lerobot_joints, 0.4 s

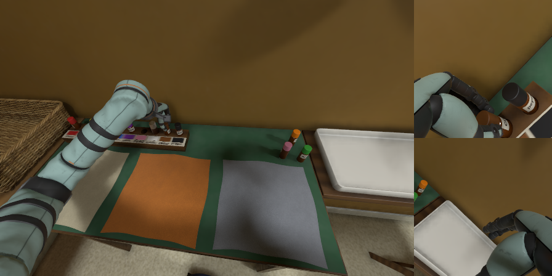R joints -5 96 53 125 -120 101 -172, 422 -369 257, 0 0 -100, 100 0 0, 81, tips 13 -10 103, 18 89 104, 3 90 105. L joints 49 49 -17 109 73 -111 77, 589 258 65, 0 0 -100, -100 -6 0, 14, tips 14 -24 104, 17 -50 106, 4 -51 105. Torso joints 144. Base. Head 12 34. Camera 215 17 469, 63 17 -76, 19 -98 -5
{"right_j1.pos": -4.6, "right_j2.pos": 96.4, "right_j3.pos": 52.6, "right_j4.pos": 124.8, "right_j5.pos": -119.8, "right_j6.pos": 101.1, "right_j7.pos": -172.2, "right_grip.pos": 100, "right_thumb_x.pos": 12.6, "right_thumb_y.pos": -10.3, "right_thumb_z.pos": 103.3, "right_index_x.pos": 17.8, "right_index_y.pos": 89.0, "right_index_z.pos": 104.3, "right_middle_x.pos": 3.4, "right_middle_y.pos": 89.6, "right_middle_z.pos": 105.3, "left_j1.pos": 49.5, "left_j2.pos": 49.0, "left_j3.pos": -16.7, "left_j4.pos": 109.3, "left_j5.pos": 73.1, "left_j6.pos": -111.5, "left_j7.pos": 77.1, "left_grip.pos": 18, "left_thumb_x.pos": 13.7, "left_thumb_y.pos": -23.6, "left_thumb_z.pos": 104.3, "left_index_x.pos": 17.1, "left_index_y.pos": -49.6, "left_index_z.pos": 105.6, "left_middle_x.pos": 3.7, "left_middle_y.pos": -51.3, "left_middle_z.pos": 105.2, "t1.pos": 143.8, "forward.pos": 0.0, "left.pos": 0.0, "turn_left.pos": 0.0, "pan.pos": 11.6, "tilt.pos": 34.3}

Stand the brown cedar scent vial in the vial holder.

{"right_j1.pos": -4.6, "right_j2.pos": 96.4, "right_j3.pos": 52.6, "right_j4.pos": 124.8, "right_j5.pos": -119.8, "right_j6.pos": 101.1, "right_j7.pos": -172.2, "right_grip.pos": 100, "right_thumb_x.pos": 12.6, "right_thumb_y.pos": -10.3, "right_thumb_z.pos": 103.3, "right_index_x.pos": 17.8, "right_index_y.pos": 89.0, "right_index_z.pos": 104.3, "right_middle_x.pos": 3.4, "right_middle_y.pos": 89.6, "right_middle_z.pos": 105.3, "left_j1.pos": 49.4, "left_j2.pos": 49.0, "left_j3.pos": -16.8, "left_j4.pos": 109.2, "left_j5.pos": 73.0, "left_j6.pos": -111.4, "left_j7.pos": 77.1, "left_grip.pos": 21, "left_thumb_x.pos": 13.7, "left_thumb_y.pos": -22.6, "left_thumb_z.pos": 104.4, "left_index_x.pos": 16.8, "left_index_y.pos": -51.6, "left_index_z.pos": 105.8, "left_middle_x.pos": 3.6, "left_middle_y.pos": -53.1, "left_middle_z.pos": 105.2, "t1.pos": 143.7, "forward.pos": 0.2, "left.pos": 0.0, "turn_left.pos": 0.0, "pan.pos": 11.6, "tilt.pos": 34.3}
